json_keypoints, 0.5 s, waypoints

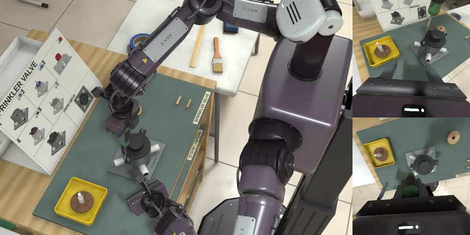R 492 117 249, 1 1 -100, -14 -99 -1, 29. L 423 218 130, 63 -43 -65, -57 -82 0, 76. Base. Camera 91 801 1434, 19 -55 -81, -94 -35 1
{"right": {"points": [490.8, 115.5, 368.6, 494.9, 141.0, 248.9, 488.1, 92.6, 248.3]}, "left": {"points": [347.2, 270.0, 207.8, 395.7, 178.9, 130.2, 449.8, 257.6, 130.4]}, "base": [0.0, 0.0, 0.000]}

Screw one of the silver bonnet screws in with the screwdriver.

{"right": {"points": [489.3, 114.8, 366.8, 499.5, 118.3, 246.8, 480.6, 110.6, 246.7]}, "left": {"points": [347.1, 269.6, 208.0, 395.6, 178.6, 130.2, 449.8, 257.3, 130.5]}, "base": [-0.1, -0.1, 0.000]}
